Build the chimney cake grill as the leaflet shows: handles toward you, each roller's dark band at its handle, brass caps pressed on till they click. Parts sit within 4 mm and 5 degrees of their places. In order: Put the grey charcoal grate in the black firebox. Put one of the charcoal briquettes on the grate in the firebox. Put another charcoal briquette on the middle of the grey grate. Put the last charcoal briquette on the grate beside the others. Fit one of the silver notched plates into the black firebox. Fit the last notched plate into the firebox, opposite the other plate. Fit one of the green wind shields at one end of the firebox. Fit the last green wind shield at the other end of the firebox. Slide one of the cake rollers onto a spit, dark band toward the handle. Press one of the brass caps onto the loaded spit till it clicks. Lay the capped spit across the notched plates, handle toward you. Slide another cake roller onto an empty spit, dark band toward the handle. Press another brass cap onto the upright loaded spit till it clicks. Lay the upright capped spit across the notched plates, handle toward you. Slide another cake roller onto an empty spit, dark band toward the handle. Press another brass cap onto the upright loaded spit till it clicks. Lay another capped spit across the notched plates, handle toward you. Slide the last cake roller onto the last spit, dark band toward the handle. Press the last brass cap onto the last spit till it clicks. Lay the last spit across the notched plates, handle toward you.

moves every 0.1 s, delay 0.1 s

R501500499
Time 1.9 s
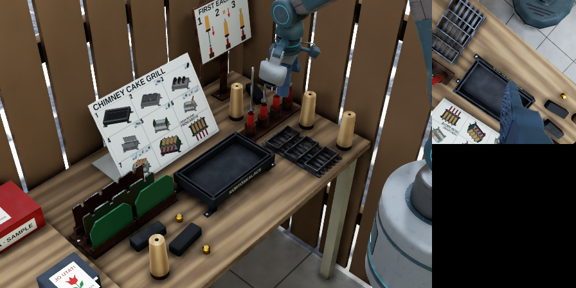C540 R549733585500600500462500408090e603615529

B504498500
B513492500
B525484500
B537477499
B545473499
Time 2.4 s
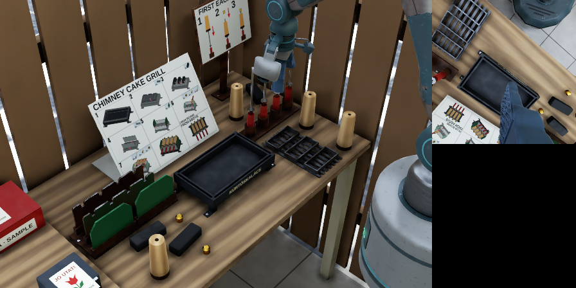C540 R544733591500600500462500408090e600615534

B550470499
B551469499
B548471499
B542475500
B533480500
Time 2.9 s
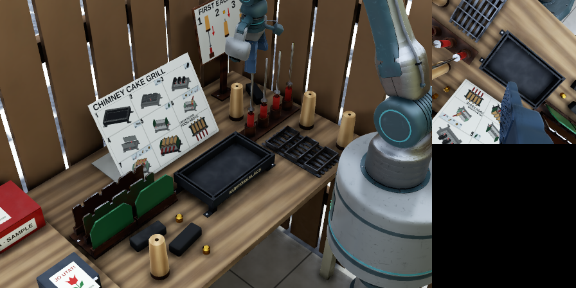C540 R526733616500600500461500408090e582615558

B521487500
hold
hold
hold
hold
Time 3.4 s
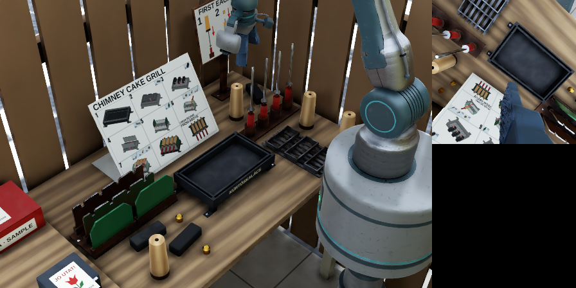C540 R521733623500600500461500408090e576615567

hold
hold
R502502499500500500460
R508509499500499500500
R516517499500497500500
R525527498500493500500
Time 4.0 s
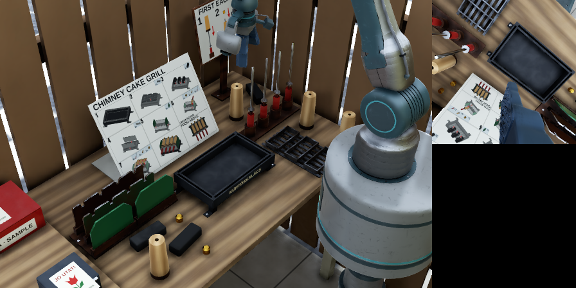C540 R522735623500600500462500407090e575615567

R531535498500488500500
R534538498501484500500
R534538498501482500500
R533537498500481500500
R532538498500482500500
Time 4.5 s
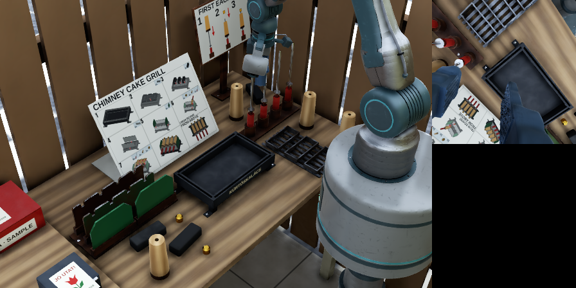C540 R537752622500600500485500401050e577617573

R532538498500482500500
R532539497501482500500
R532539498501482500500
R532538498500481500500
R533537498500481500500
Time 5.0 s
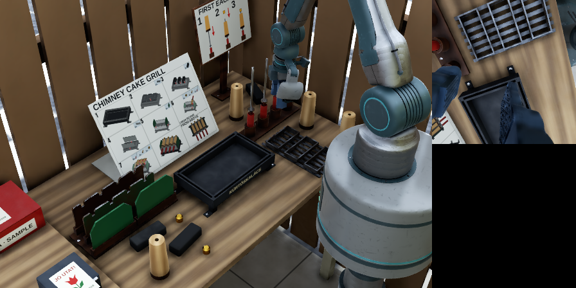C540 R554773621500600500519500402050e577624585

R534536498501482500500
R535536498501482499500
R535535499501482499500
R535535499500482500500
R534536499500482500500
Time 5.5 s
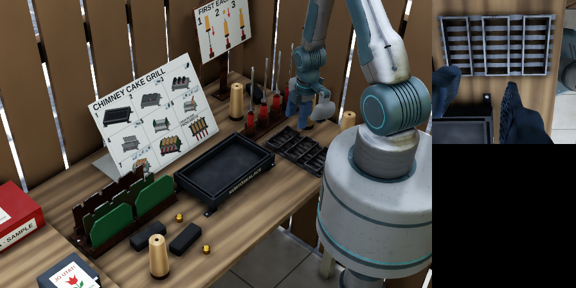C540 R572792620500600500551500414050e580635601

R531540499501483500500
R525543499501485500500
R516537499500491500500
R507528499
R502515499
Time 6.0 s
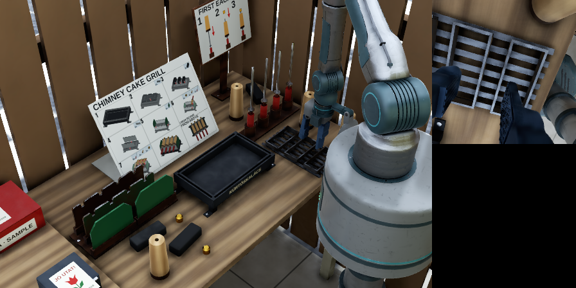C540 R587814620500600500572500431050e587656620

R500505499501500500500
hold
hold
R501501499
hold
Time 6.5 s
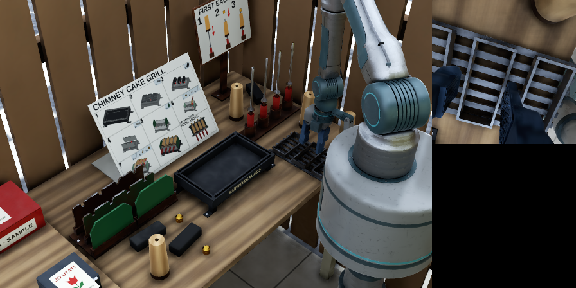C540 R587816620500600501572501431050e586657620

R503498495
R506494489
R510493484
R513494480
R511499483
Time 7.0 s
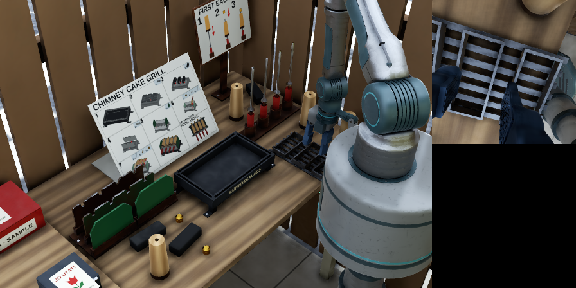C540 R590814615499600501572501431050e588656620

R506506490
R502509496499500499500
hold
hold
hold
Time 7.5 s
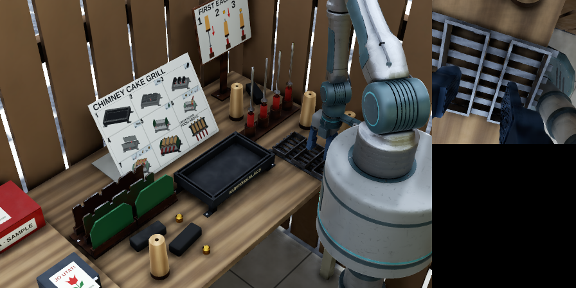C540 R592816612500600500572500431050e589657621

R501501499
hold
R501501498
R501501498
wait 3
R500509499
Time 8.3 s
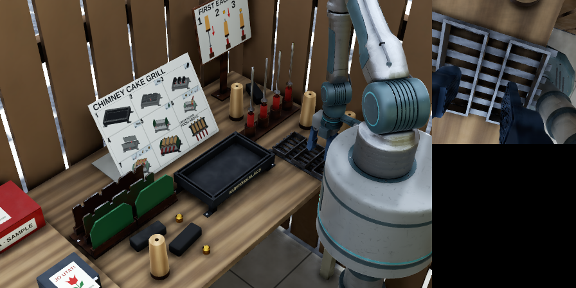C540 R592816612500600500572500431050e590658621

R500517499
R500521499500499501500
R500519500
R499513501
R498508502
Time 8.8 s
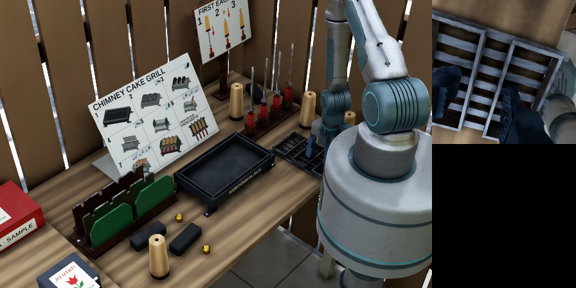C540 R592825612499600500573500432050e589666625

R498504501
hold
hold
hold
R500503499500500500460
R500503499500500500460
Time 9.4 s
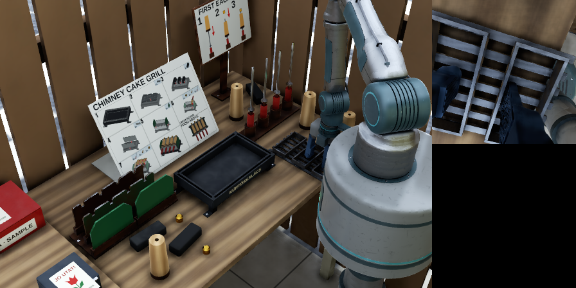C540 R591825612500600500573500431050e588667625

R500503499500500501460
R500503499500500501460
hold
hold
R500497498
R499487498
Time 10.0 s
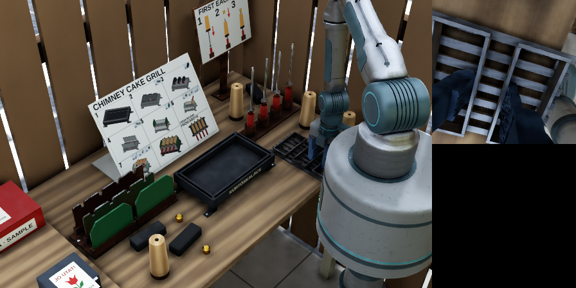C540 R591825613500600500573500431034e588667625

R494474497501504501500
R485464495502511501500
R477462492502515501500
R472469490501516501500
R470478489501517501500
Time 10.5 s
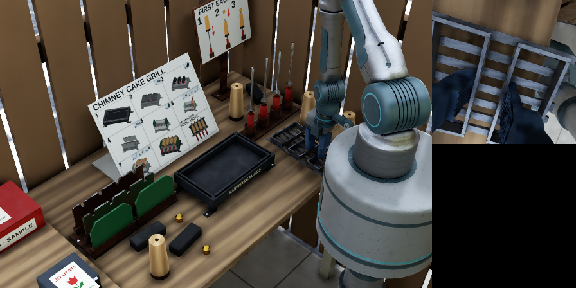C540 R585812611501600500562499422034e583654617

R469483488501517502500
R468486488501517502500
R467489488501518502500
R465492488501518501500
R465494487502517501500
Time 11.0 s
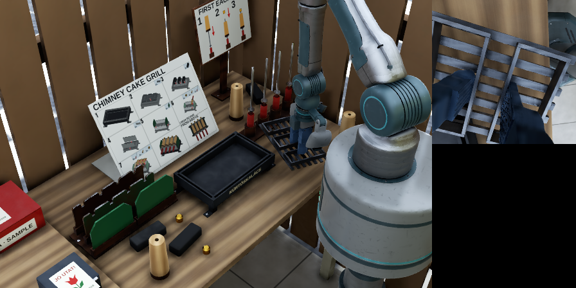C540 R566804604501600499529499404034e565644602

R466496487502517501500
R466498487502518502500
R465500488501518502500
R465501488501518501500
R464501489501518501500
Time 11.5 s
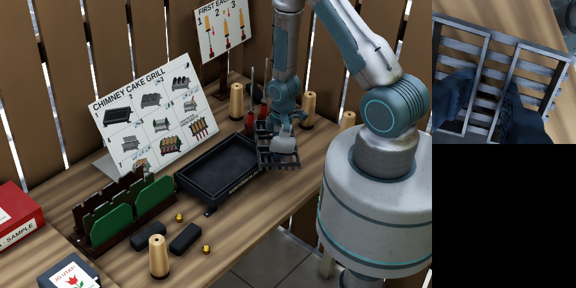C540 R547803598501600499496499400034e551645591

R464500489501517502500
R465500490502517502500
R466500490502518501500
R466500490502518500500
R465499491502517500500
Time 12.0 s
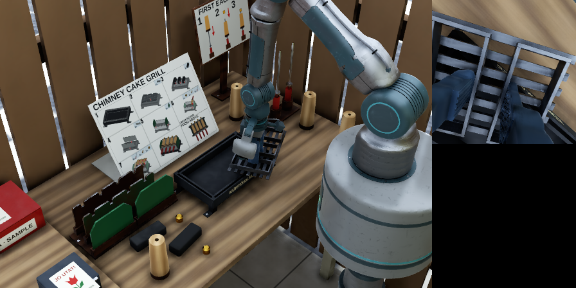C540 R529804593500600499466499406034e543646583

R465498492501517501500
R464498492501518501500
R463498491501516500500
R461498491502513500500
R467500492502508500500
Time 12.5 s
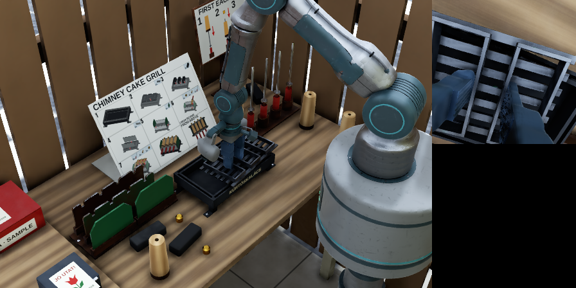C540 R510804589500600499437499422034e534650575

R480503495501503500500
R492503498501501500500
hold
R501498500
hold
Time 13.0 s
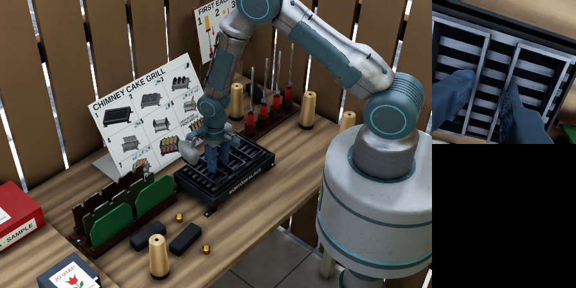C540 R499806586499600500431499428034e530653571

R501498500502500498500
hold
hold
hold
hold
hold
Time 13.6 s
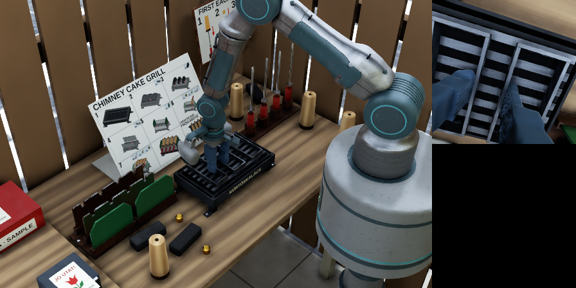C540 R499806586500600500431500428034e530653571

R501497501
hold
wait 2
R500506500
R500514501501500498500
R500519501
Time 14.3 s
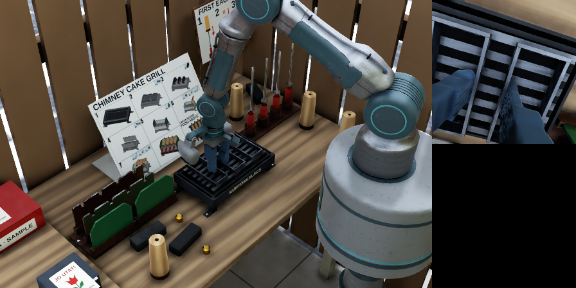C540 R499807587500600500431500428034e530654571

R501518500
R501513500
R501507500
R501503500
hold
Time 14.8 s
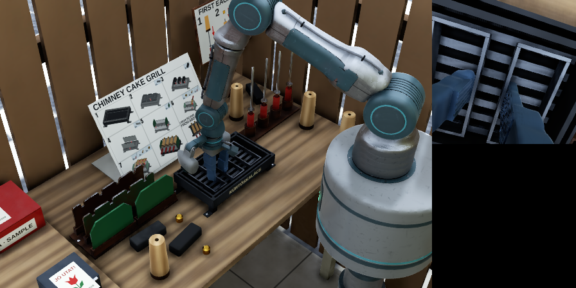C540 R499816587500600500431500428034e526662573

hold
R501501500500500500521
hold
hold
hold
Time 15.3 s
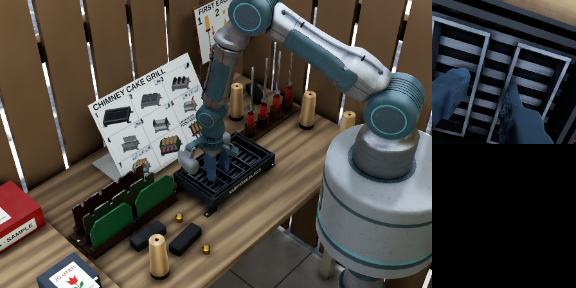C540 R499816587500600500431500428051e526662573

R501496499
R500488497
R498479495500503500500
R496471492500508500500
R494472488500513500500
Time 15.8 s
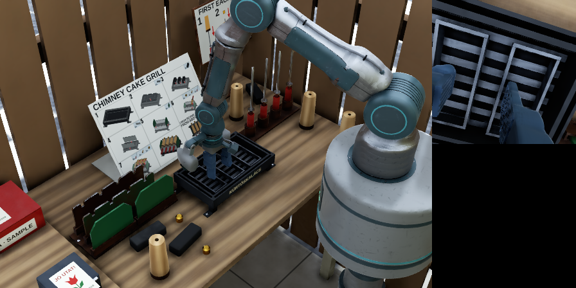C540 R499811586500600500430500429055e527658572

R493481482500516500500
R491490477500517500500
R490496476500517500500
R489501476500518500500
R489503475500518500500
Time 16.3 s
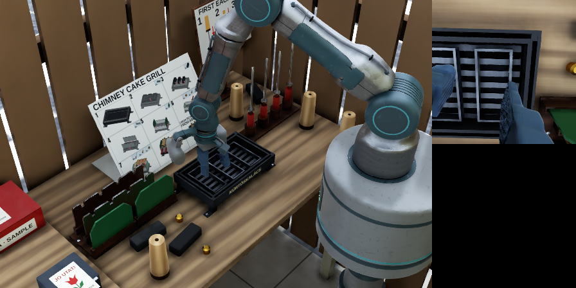C540 R493802575501600501411501454055e527651561

R490504475500518501500
R491504475500518501500
R491503475500518500500
R490502475499518500500
R490501475499518501500
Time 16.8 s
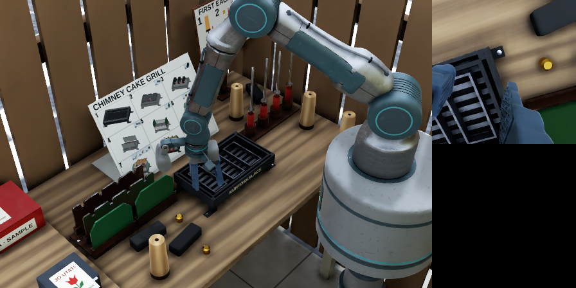C540 R487803562501600501401501487055e524652552

R491500476500517501500
R491498475500517500500
R491497475500518500500
R490497475500518501500
R490496476500517501500
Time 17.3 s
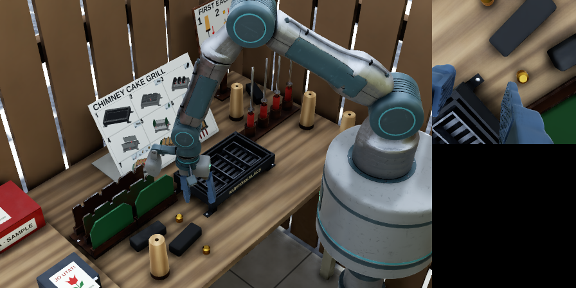C540 R482803550500600501401500517055e522653544

R491497476499518500500
R491500476499518500500
R491507477500517500500
R492516479500517500500
R494523485500514501500
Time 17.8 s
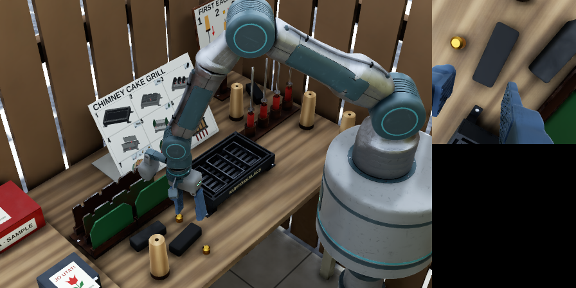C540 R476803538500600501412500548055e520654535

R497526493500508501500
R500519498
R501509500
hold
hold
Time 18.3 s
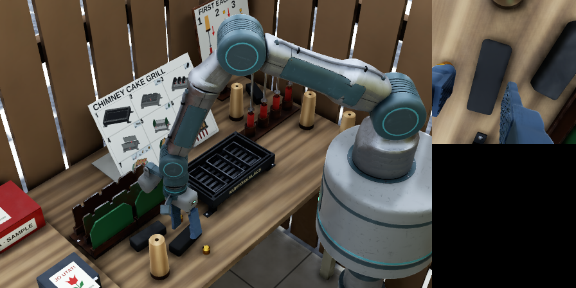C540 R474812533500600501420500559055e516663533

R501509501
R501518501499500500500
R501523501
R501520501
R503515499
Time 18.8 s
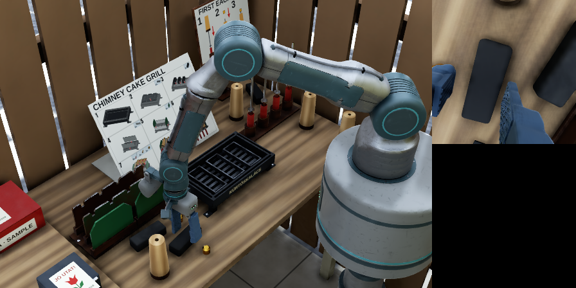C540 R474818534500600500419500559055e514668533

R504509498
R504504498
hold
hold
hold
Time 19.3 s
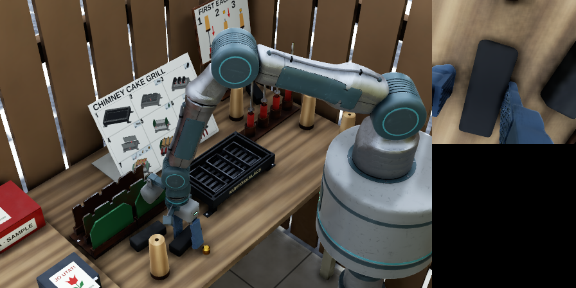C540 R475823533500600500419500559055e513671533

R500500500500500500460
R500500500500500500460
R501500500500500500460
R501500500500500500461
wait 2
R502495501
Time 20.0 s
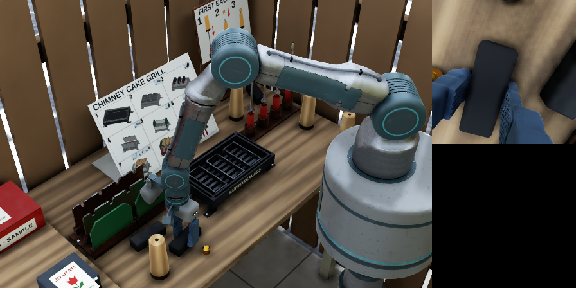C540 R475823533500600500419500559039e513671533

R502484502500498500500
R502475506500494501500
R503472510500488500500
R505474513500483500500
R505477514500481500500
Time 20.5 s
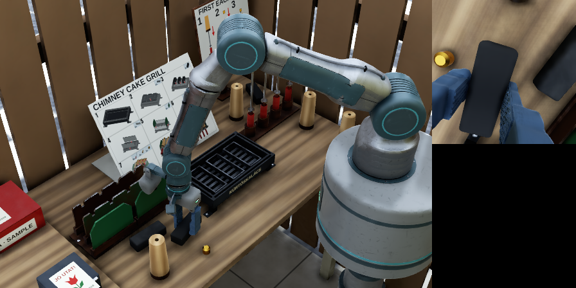C540 R476812536499600500413499548039e516663534

R506481516500481500500
R507484519500482499500
R508487521500482500500
R509489523500481500500
R510492523501481500500
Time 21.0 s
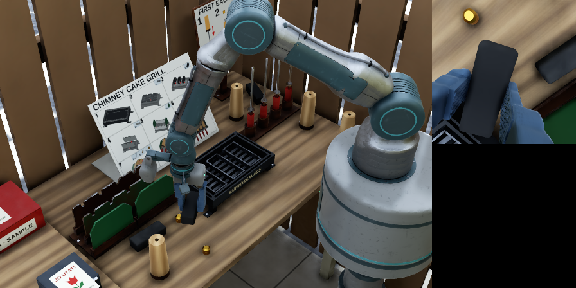C540 R479803546499600500401499515039e521654541

R510494524501482500500
R510496524500482500500
R509496524500481500500
R509495524501481500500
R510494524501481500500
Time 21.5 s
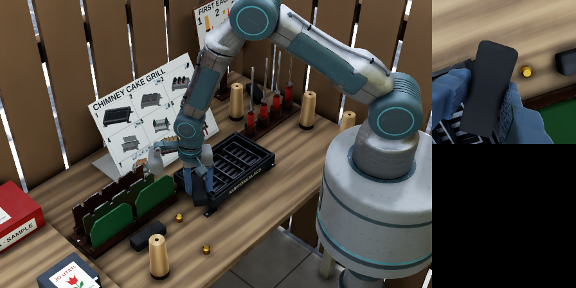C540 R485800560499600500403499477039e525650551

R509494524500482499500
R509493524500482499500
R509493523501481500500
R509494523501481500500
R509501523500482500500
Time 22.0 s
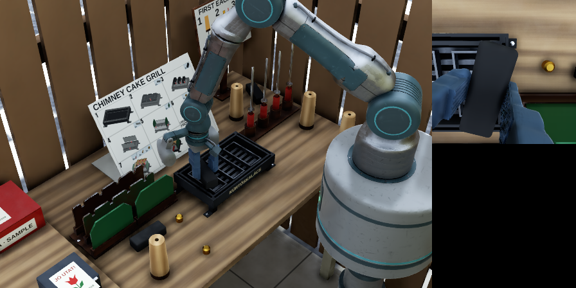C540 R489797571499600500415500448039e528647557

R508510522500482500500
R506518516500485500500
R504523508501490500500
R502520503
R501510500
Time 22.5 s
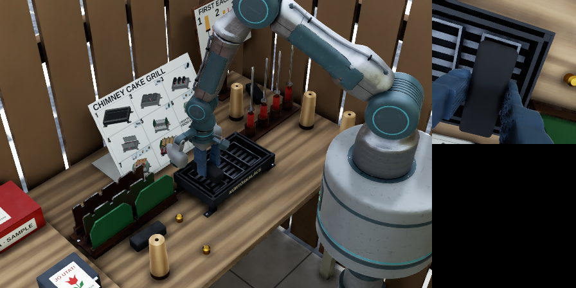C540 R492804579500600500431500428039e528652565

R501502500500500500500
hold
hold
R500506500
R500511500500501500500
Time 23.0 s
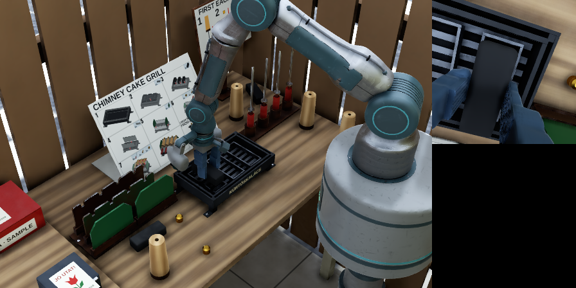C540 R492806580500600500431500427039e526655565

R501514499
R501513499
R501511500
R501508500
hold
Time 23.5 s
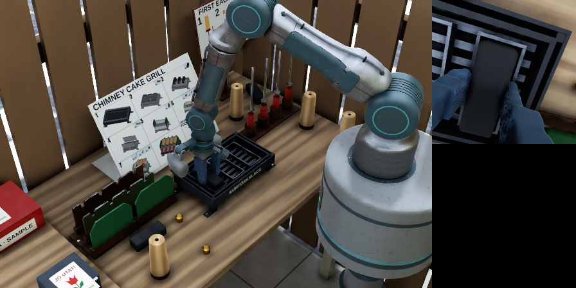C540 R492812579500600500431500428039e524659566

hold
R500501500500500500517
hold
hold
hold
R501500499
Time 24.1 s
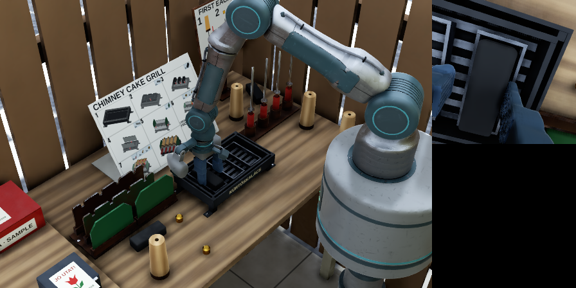C540 R492813580500600500431500428056e524660566

R500493498
R498483497500501500500
R495474495500506500500
R493471492500511500500
R489477488500515500500
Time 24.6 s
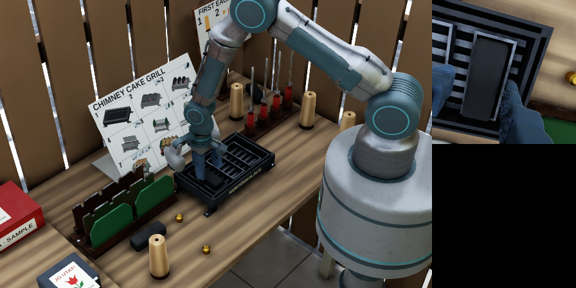C540 R490804578500600500426500432056e526655564

R486488485500517500500
R484497483500518500500
R483501483500518500500
R484504483500518500500
R483505483500519501500
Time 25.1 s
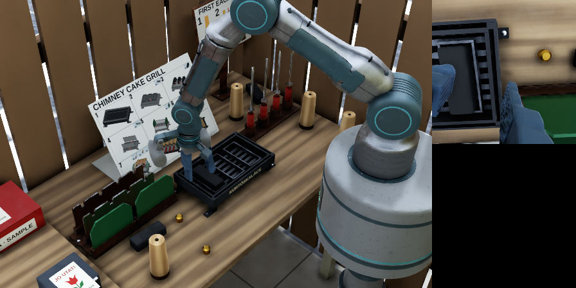C540 R482800570500600500409500459056e526652557

R483506483500519501500
R483505483500518500500
R484505483500518500500
R484505483500518501500
R484504483500518501500
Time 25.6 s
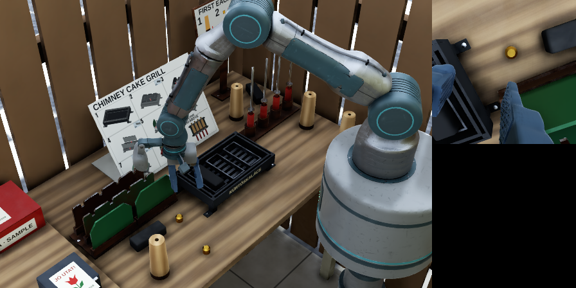C540 R471803560500600501400500496056e520658550

R483504483499518501500
R483503483499518500500
R483501483500519500500
R483499483500519501500
R483499483500518501500
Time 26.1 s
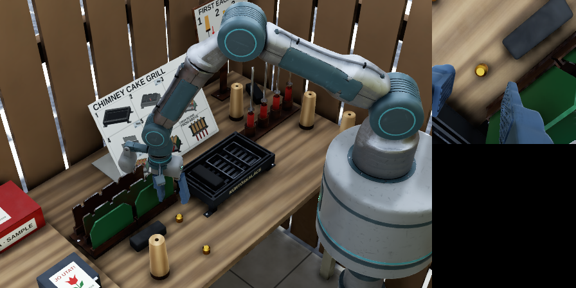C540 R463804552500600501404500527056e517662545

R483498483500518500500
R484498483500518500500
R484498483500518501500
R484501483500518501500
R485509484500518500500
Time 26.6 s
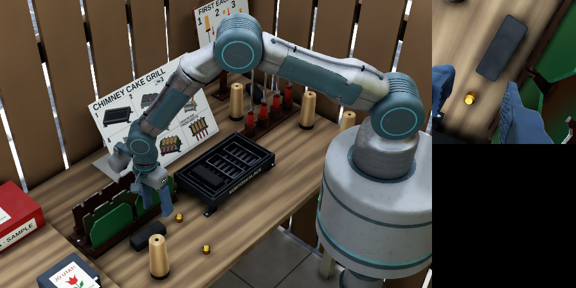C540 R453803543500600501418499558056e515666539

R487517486500517500500
R492523491500512501500
R497523497500506501500
R500516500
hold
